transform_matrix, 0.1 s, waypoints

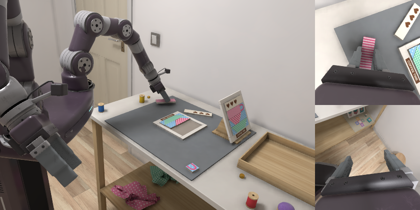R 285 -381 1096, 67 -12 -73, 31 -85 43, 94. L 411 556 845, 52 17 -83, 31 -95 0, 36. Base. Camera 486 -745 1432, -9 90 -44, 99 12 5
right matrix: 0.674 0.311 0.670 0.285 0.513 -0.849 -0.121 -0.381 0.531 0.426 -0.732 1.096; gripper: 0.094
left matrix: 0.793 0.309 0.525 0.411 0.257 -0.951 0.170 0.556 0.552 0.000 -0.834 0.845; gripper: 0.036
base: 0.000 0.000 0.000

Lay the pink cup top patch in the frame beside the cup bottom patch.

right matrix: 0.673 0.311 0.671 0.286 0.513 -0.850 -0.120 -0.382 0.533 0.425 -0.732 1.096
left matrix: 0.775 0.380 0.504 0.427 0.320 -0.925 0.204 0.527 0.544 0.003 -0.839 0.860; gripper: 0.030
base: 0.000 0.000 -0.001
